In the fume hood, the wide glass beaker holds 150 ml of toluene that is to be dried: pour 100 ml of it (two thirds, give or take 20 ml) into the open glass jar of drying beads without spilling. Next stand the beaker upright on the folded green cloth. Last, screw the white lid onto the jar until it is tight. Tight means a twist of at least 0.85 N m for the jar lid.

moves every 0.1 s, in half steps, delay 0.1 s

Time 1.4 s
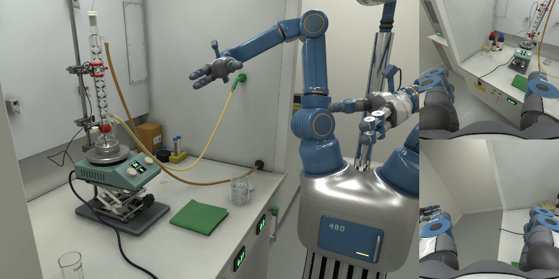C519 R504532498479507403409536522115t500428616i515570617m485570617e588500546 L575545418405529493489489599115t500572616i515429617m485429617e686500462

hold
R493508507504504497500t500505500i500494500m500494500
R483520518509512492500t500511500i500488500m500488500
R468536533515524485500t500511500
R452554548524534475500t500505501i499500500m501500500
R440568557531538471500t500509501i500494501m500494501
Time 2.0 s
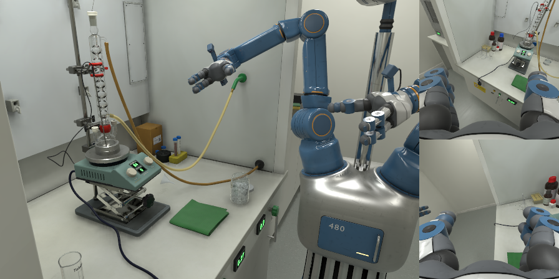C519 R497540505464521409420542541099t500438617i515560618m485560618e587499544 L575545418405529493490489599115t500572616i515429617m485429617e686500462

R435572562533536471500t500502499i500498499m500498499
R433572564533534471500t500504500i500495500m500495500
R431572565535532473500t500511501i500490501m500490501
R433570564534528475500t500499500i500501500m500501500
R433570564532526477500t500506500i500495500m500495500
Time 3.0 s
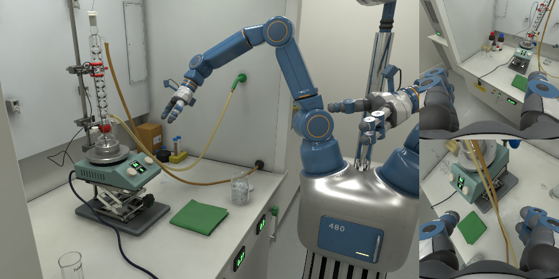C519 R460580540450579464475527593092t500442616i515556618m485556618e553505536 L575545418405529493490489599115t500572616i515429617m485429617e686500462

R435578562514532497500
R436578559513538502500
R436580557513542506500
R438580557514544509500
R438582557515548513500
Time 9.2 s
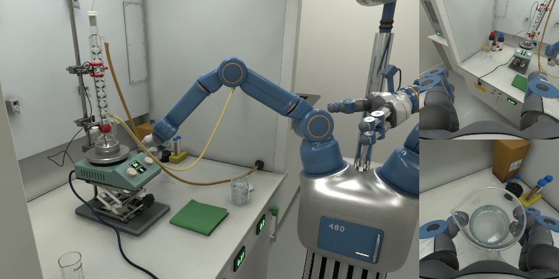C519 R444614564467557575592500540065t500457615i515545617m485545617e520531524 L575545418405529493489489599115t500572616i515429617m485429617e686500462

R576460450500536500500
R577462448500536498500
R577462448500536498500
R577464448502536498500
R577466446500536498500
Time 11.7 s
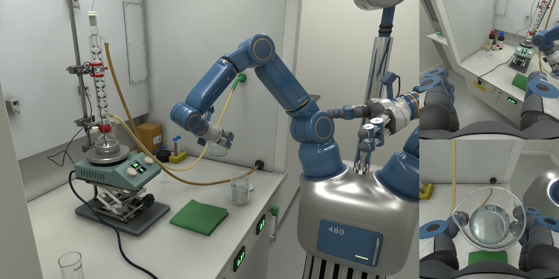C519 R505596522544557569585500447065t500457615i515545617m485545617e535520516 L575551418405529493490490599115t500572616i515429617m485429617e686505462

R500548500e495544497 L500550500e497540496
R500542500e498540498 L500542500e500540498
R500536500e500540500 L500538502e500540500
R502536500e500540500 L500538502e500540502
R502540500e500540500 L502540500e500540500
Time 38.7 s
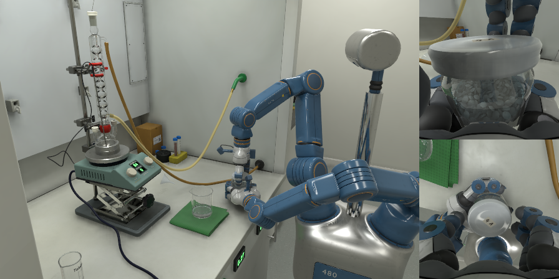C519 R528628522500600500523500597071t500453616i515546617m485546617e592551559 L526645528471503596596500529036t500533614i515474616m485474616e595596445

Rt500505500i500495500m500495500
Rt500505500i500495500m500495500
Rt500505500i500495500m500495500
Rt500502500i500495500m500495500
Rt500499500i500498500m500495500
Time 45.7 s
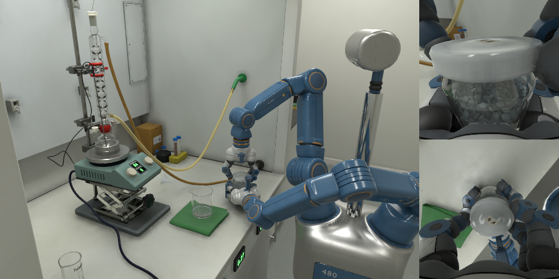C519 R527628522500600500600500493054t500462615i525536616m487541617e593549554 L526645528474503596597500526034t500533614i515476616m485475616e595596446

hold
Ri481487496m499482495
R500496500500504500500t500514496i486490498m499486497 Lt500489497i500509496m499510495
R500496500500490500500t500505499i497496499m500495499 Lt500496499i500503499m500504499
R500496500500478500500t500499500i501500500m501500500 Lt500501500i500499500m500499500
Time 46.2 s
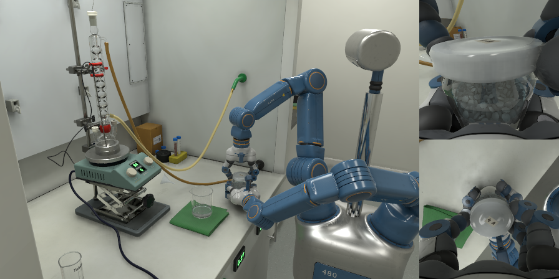C519 R527628522500600500600500498055t500462615i525537617m486541618e593549554 L526645528474503596597500526035t500533614i515476616m485475616e595596446

R500496500500486500500t500499500i501501500m501501500 Lt500501500i500499500m500499500
R502494502t500498500i500501500m501502500 Lt500501500i500499500m500499500
R502490502t500498500i500502500m501503500 Lt500501500i500499500m500498500
R500484500t500495500i498507500m501506500 Lt500505500i500493500m500493500
R500476500t500488500i494512501m500511500 Lt500513501i500482500m500482500
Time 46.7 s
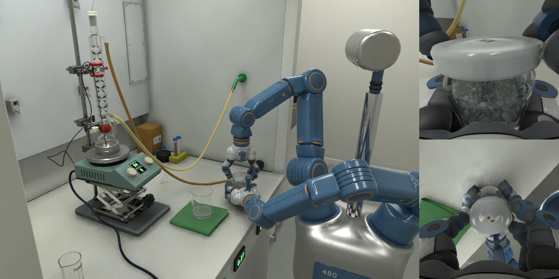C519 R527626521500600500600500504061t500458615i525540617m486544618e593550556 L526645528471503596596500529043t500537615i515472617m485471617e595596445

R500466502t500484500i493516501m499514500 Lt500521500i500477500m500475499
R500452502t500487500i493513500m499510499 Lt500528498i500472499m500475499
R500440500t500493500i495508499m499505499 Lt500519499i500481500m500482500
R500440500 L503498493t500508500i500489500m500490500
R500448500i498502500 L505498483t500498501m500496500
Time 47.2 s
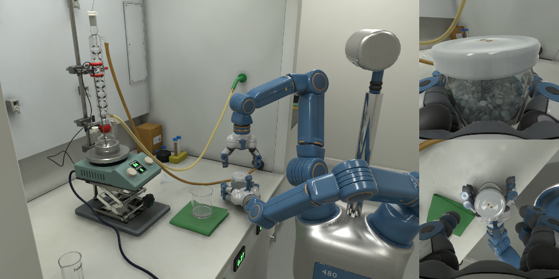C519 R527612522500600500600500504089t500444616i517554617m485555617e596551557 L526645527471503596596500529096t500563615i515444617m485445617e596596445

R500462500 L507498472t500495501i500499500
R500476500 L511496465
R500490500 L515492450
L520492437
L523492430e529480470
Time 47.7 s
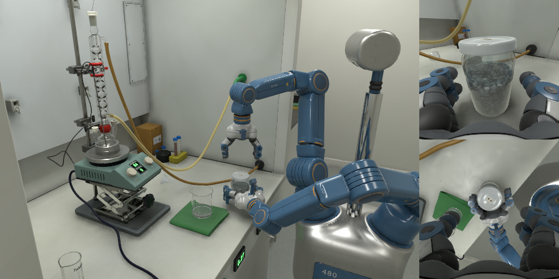C519 R527607522500600500600500504090t500443616i516556617m485555617e596551557 L530643515471503596596500529092t500558616i515443617m485444617e601593438

L521494431
L518494437
L516494446
L513496463
L508496478
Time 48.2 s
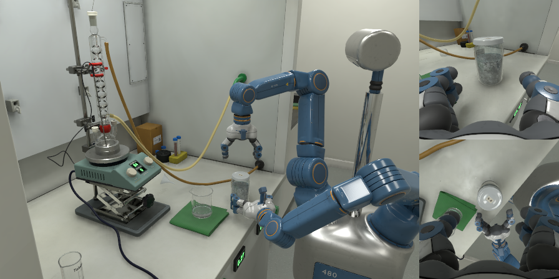C519 R527607522500600500600500504090t500443616i516556617m485555617e596551557 L535642499471503596596500529092t500558616i515443617m485444617e607590431

L502498489
hold
L500500500
hold
hold
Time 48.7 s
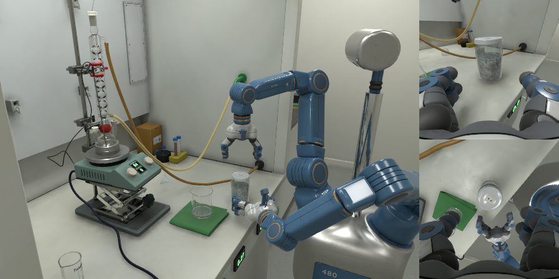C519 R527607522500600500600500504090t500443616i516556617m485555617e596551557 L535642498471503596596500529092t500558616i515443617m485444617e608590431

hold
hold
hold
hold
hold
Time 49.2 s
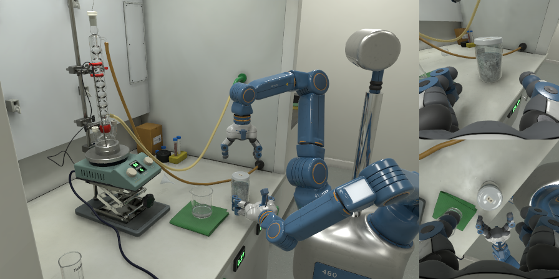C519 R527607522500600500600500504090t500443616i516556617m485555617e596551557 L535642498471503596596500529092t500558616i515443617m485444617e608590431

hold
hold
hold
hold
hold
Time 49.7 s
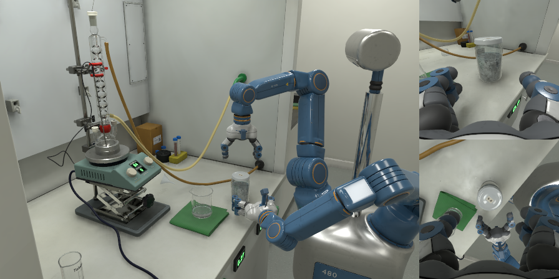C519 R527607522500600500600500504090t500443616i516556617m485555617e596551557 L535642498471503596596500529092t500558616i515443617m485444617e608590431

hold
hold
hold
hold
hold
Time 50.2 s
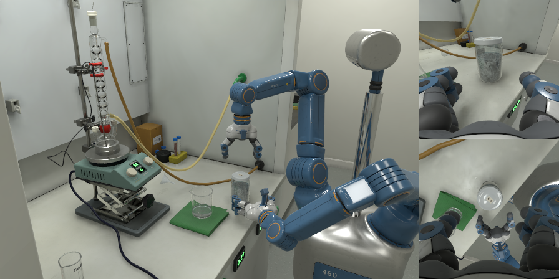C519 R527607522500600500600500504090t500443616i516556617m485555617e596551557 L535642498471503596596500529092t500558616i515443617m485444617e608590431

done
